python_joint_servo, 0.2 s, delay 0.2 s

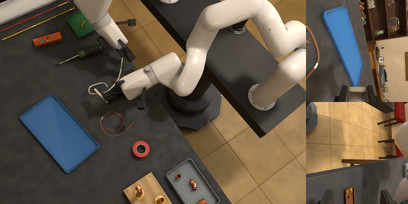R joints 61 25 -60 122 69 83 146, 478 -115 80, -21 73 -65, 9 68 73, 60. L joints 90 66 -62 123 16 -37 130, 632 0 90, 95 -17 -27, 23 -24 94, 24. Camera 926 374 1247, -32 -21 -92, -78 61 13
right.servo_j([1.063, 0.442, -1.042, 2.125, 1.210, 1.448, 2.542])
right.gripper.move(0.060)
left.servo_j([1.574, 1.151, -1.080, 2.154, 0.282, -0.641, 2.262])
left.gripper.move(0.024)

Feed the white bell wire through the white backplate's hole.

right.servo_j([1.060, 0.439, -1.045, 2.122, 1.204, 1.452, 2.544])
left.servo_j([1.585, 1.141, -1.098, 2.137, 0.299, -0.589, 2.252])
left.gripper.move(0.000)
